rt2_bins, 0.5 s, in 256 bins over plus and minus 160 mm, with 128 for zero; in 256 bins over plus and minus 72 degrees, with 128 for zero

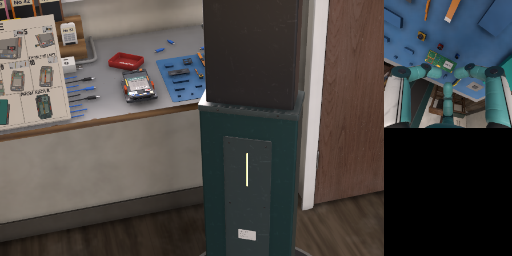R 309 157 36, -22 -7 -97, 46 -89 -4, 26, tips 0 -22 136, 18 11 136, -18 10 136. Base. Camera -1395 -237 979, 80 24 -55, 26 -96 -5

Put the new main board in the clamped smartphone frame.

0 127 129 112 119 126 124 209 128 128 128 128 128 128 128 128 128 128 128 128
